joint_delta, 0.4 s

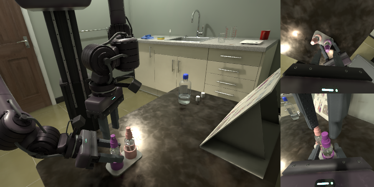R joints 25 8 -52 36 -43 19 -9, 432 72 60, 12 88 -47, 99 -13 0, 48. L joints 8 -2 -15 82 -62 -90 121, 430 64 148, 0 0 -100, 70 -72 0, 40. Torso joints 931. Base. Camera 820 2 436, -84 35 -42, 41 91 -6

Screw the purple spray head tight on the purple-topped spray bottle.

R500500500500500500500479 B500500500
